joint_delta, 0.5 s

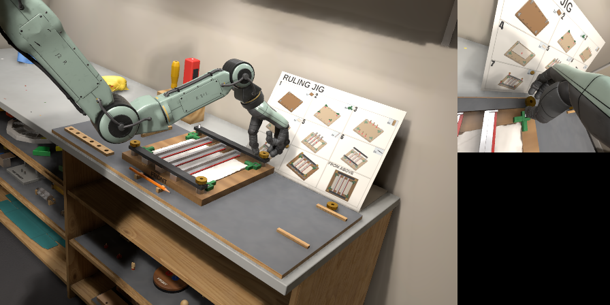R joints 21 30 83 -8 -79 11, 718 -251 844, -2 0 -100, 84 -55 -2, 30, tips 19 32 148, 31 81 149, 8 81 150, -13 49 76. Torso joints 591. Base. Camera -349 -937 1406, 72 55 -42, 64 -76 12

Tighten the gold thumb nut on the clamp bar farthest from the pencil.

R578541427776482057501t500499500i500500500m500500499r500500503 B500500500
